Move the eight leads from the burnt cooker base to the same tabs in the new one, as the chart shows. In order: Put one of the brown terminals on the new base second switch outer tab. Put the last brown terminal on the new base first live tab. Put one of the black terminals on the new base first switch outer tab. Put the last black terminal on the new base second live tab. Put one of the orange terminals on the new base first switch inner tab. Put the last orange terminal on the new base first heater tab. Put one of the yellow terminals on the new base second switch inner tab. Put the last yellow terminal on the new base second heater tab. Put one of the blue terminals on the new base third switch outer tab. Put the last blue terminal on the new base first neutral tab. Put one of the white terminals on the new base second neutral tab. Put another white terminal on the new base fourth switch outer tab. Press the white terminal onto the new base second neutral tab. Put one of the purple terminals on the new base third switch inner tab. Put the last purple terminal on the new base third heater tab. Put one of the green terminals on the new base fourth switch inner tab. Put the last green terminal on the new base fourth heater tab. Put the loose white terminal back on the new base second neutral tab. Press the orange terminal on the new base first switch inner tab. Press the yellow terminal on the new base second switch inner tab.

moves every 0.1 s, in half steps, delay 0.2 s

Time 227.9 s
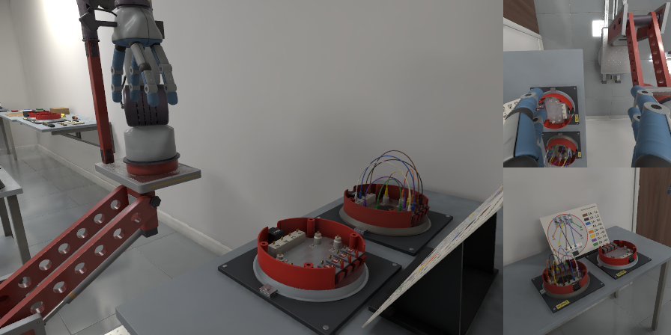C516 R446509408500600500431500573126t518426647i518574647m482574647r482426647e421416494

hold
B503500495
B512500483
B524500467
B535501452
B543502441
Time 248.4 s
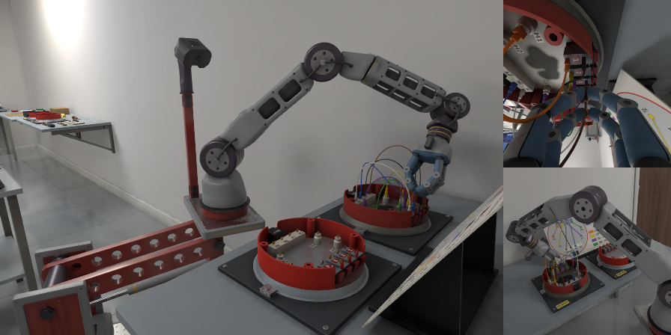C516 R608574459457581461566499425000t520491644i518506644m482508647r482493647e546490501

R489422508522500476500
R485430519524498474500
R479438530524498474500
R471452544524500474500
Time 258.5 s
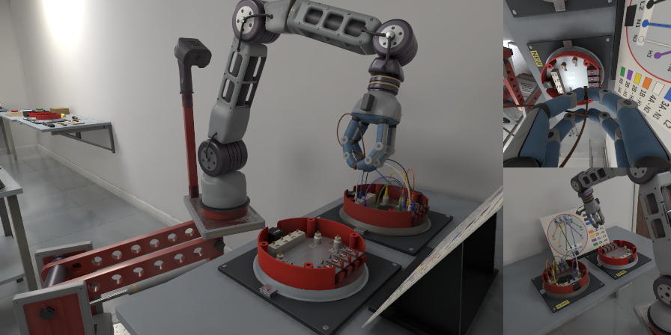C516 R552548410470593477564502423000t518491644i518506645m482507645r482492645e504468487

R483588462481500520500
R493596481483500517500
R499592494486498513500
R502572500491498508500
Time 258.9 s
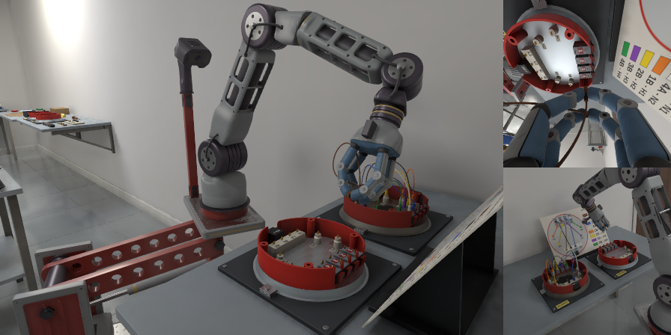C516 R546563398456583465563501422000t518491644i518506645m482507645r482492645e512474480

R500550502
R500526502
R500508500500500500500
hold
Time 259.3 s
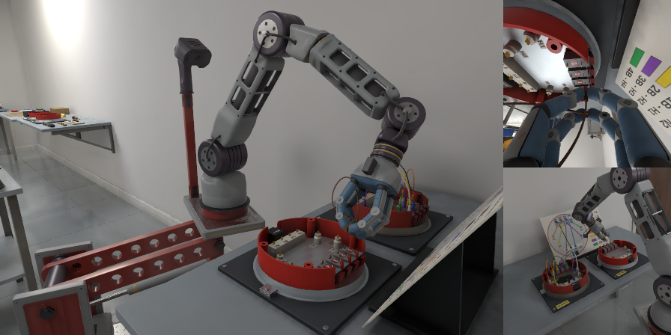C516 R546577398452579460564500423000t518491644i518506645m482507645r482492645e517477477

hold
R494508501498496498500
R490518500495494495500
R485520496495494495500
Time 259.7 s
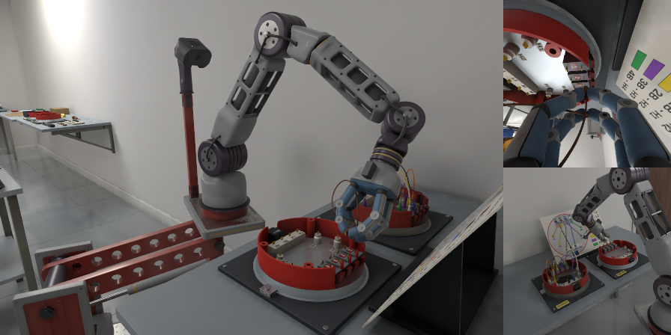C516 R546578398453578459565499424000t518491644i518506645m482507645r482492645e516477477

R485518495495496497500
R489516494
R495512495
R498510498
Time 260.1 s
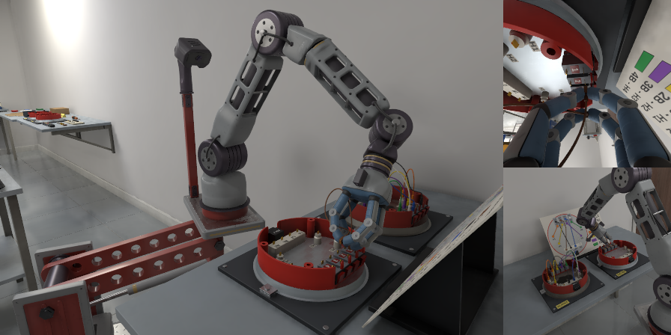C516 R543582397457578455567494426000t518491644i518506645m482507645r482492645e515476477

R500506500
R502504500
R502504500
R500502498
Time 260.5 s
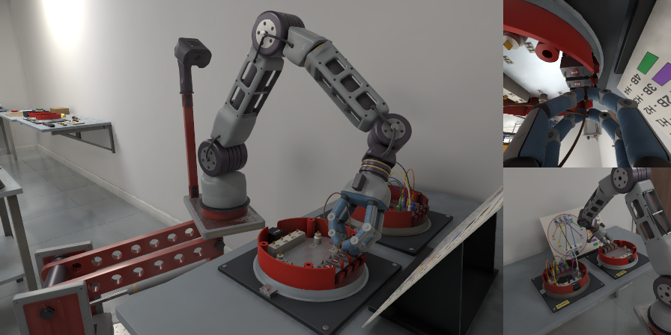C516 R543583396457578455567495426000t518491644i518506645m482507645r482492645e515477476

R498500498
R496500501
R497500505
hold
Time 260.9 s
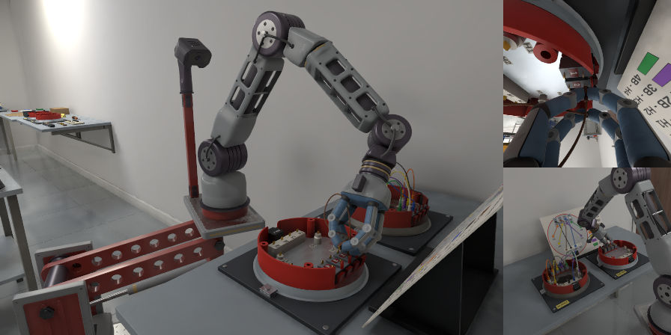C516 R543583396457578455567495426000t518491644i518506645m482507645r482492645e515477476

hold
hold
R498500500
R498500498
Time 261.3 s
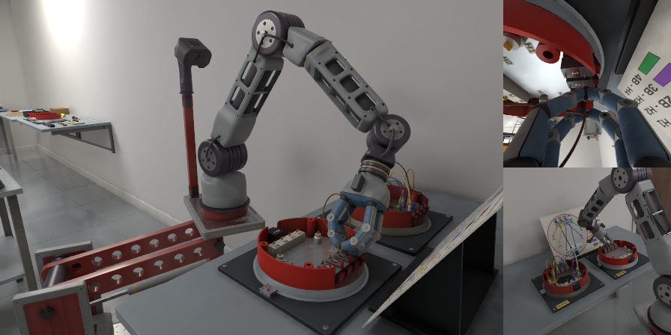C516 R543583397457578455567494426000t518491644i518506645m482507645r482492645e515477476

hold
hold
hold
R498508500t500527483i500460469m500459468r500541469
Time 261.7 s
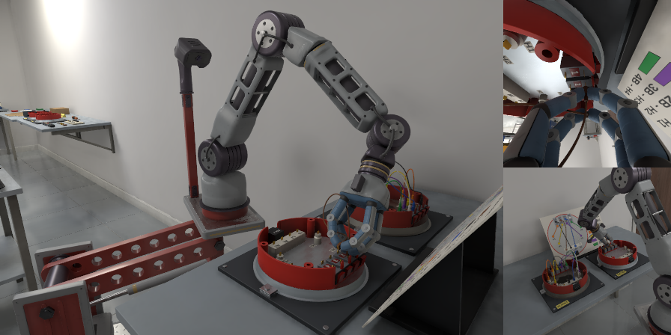C516 R543583396457578455567494426000t518491644i518506645m482507645r482492645e515477476

R498516498
R498518498
R498518500
R498516500
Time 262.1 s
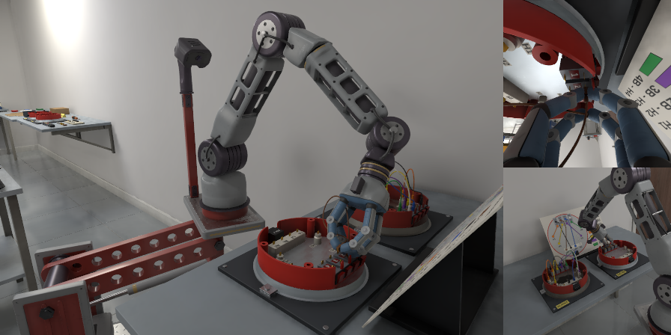C516 R542585396457578455567494426000t518491644i518506645m482507645r482492645e516477476

hold
hold
hold
R500506500
R500502500
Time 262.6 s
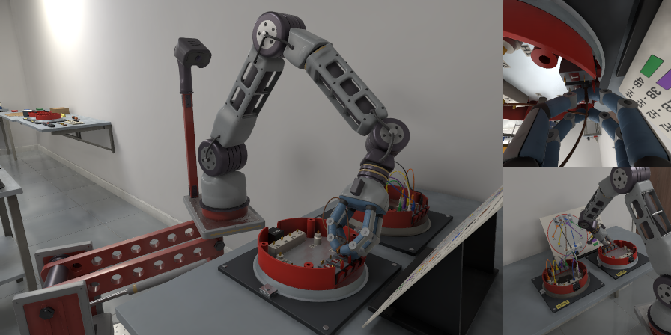C516 R543585396457579455566494426000t518492644i518506645m482507645r482492645e516477476

R500500500
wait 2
Rt500509495i500476486r500541468
Rt500493500i500512502m500472484r500528484
Rt500490500i500511502
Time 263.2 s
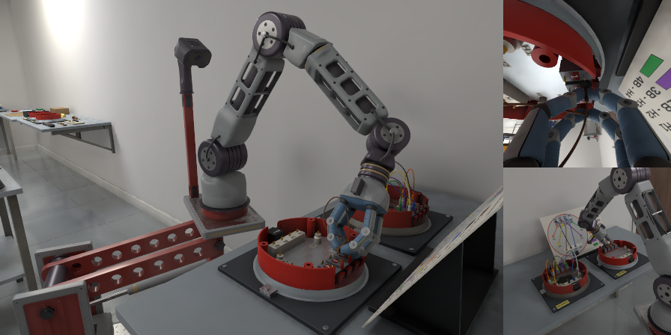C516 R543585396457578456567494426000t518491644i518506645m482507645r482492645e516477476

Rt500491499i500512501m500472483
Rt500495500i500510501
Rt500503500i500506501
hold
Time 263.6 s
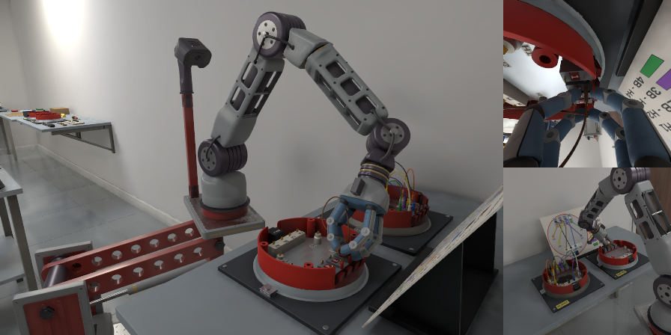C516 R543585396457578455567495426017t518483643i518516646m482507646r482492646e516477476

Ri500493500
Rt500501501
Rt500501501
Rt500502501
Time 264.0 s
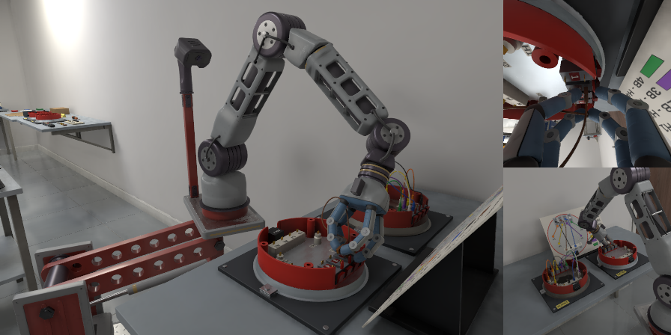C516 R543585396457578456567495426015t518486643i518517647m482507646r482492646e516477476

Ri500495499m500480489r500520490
Rt500500501i500493497
R500496502
R500490502
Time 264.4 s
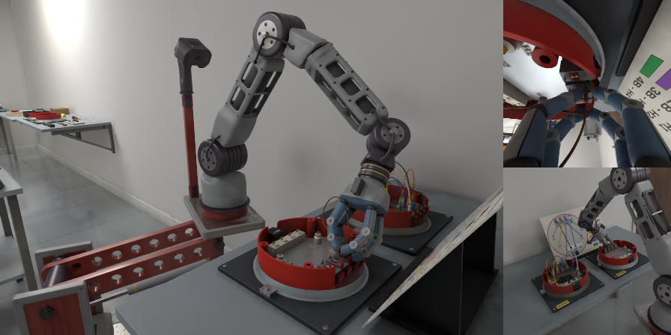C516 R543585396457578455567495426011t518488645i518515647m482508646r482491646e516477476

R503486504i500500501
R507486507i500503501
R510486508
R509488507
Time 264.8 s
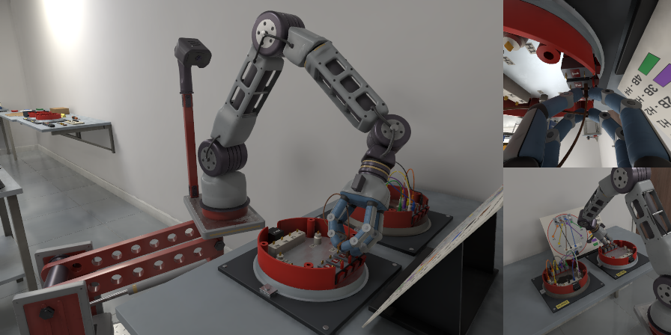C516 R543583397457578455567495426009t518487645i518511646m482508646r482491646e515476477

R514486502
R517484495
R511490494
R504496497
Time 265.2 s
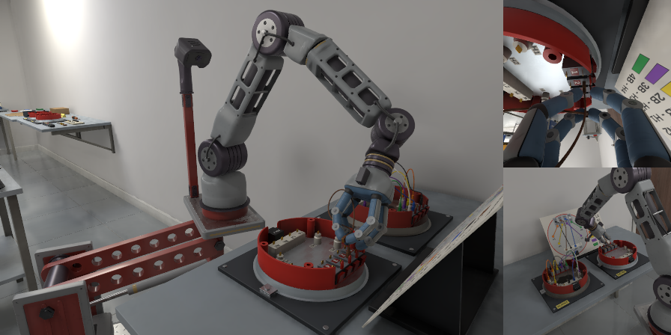C516 R546579398457578455567495426010t518487645i518512646m482508646r482491646e516476478

hold
hold
Rt501505502i500495501
hold
Rt500505501
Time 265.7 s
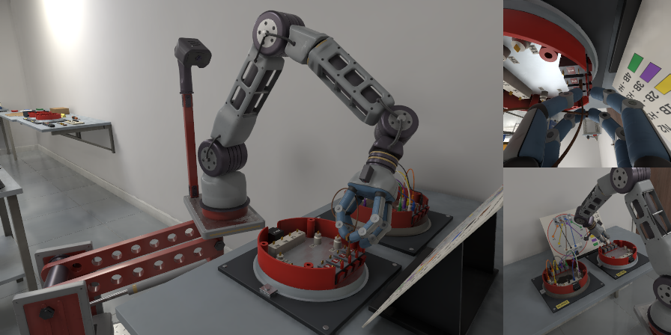C516 R547579397457578455567495426009t518487646i518512646m482508646r482491646e516476478

Ri500498500
hold
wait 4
Rt500504500i500496500m500501501r500499501
Rt500505500i500494500
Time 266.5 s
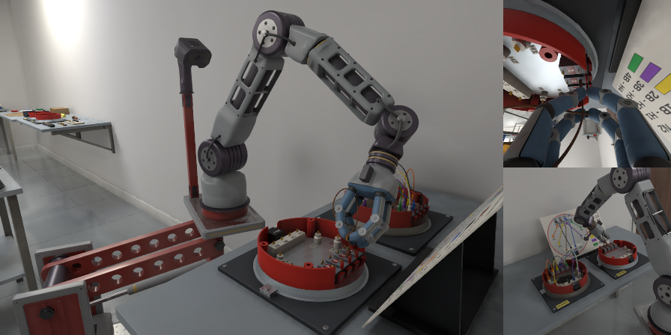C516 R547579397457578455567495426000t518492647i518508647m482508646r482491646e516476478

Rt500506500
Ri500495499m500499500r500502499
Rt500512493i500482490m500483492r500518492
Rt500526482i500462472m500464476r500537475
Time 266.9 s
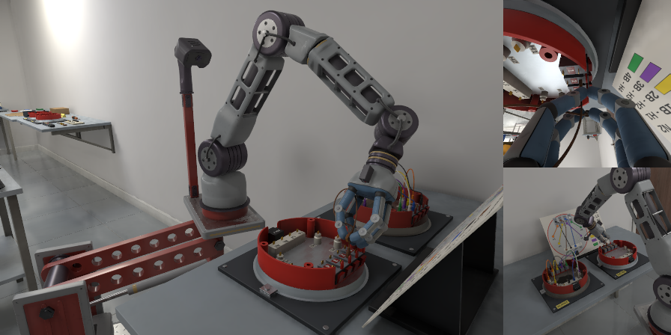C516 R547579397457578455567495426000t518494648i518507649m482509647r482489647e516476478

Rt500505495i500483490m500466478r500535478
Rt500496500i500502499
Rm500468479
hold
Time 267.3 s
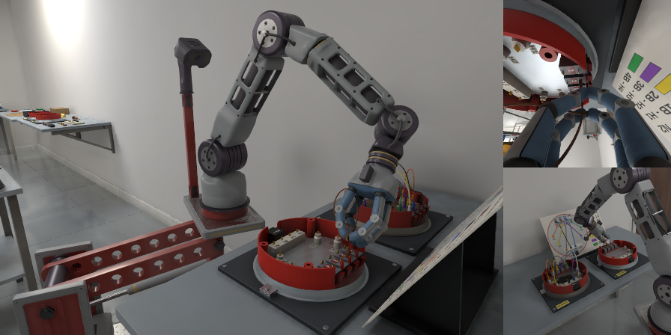C516 R547579397457578455567495426000t518494647i518505647m482507646r482491646e516476478

hold
hold
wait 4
R500492500505498495500
R498484498512498488500
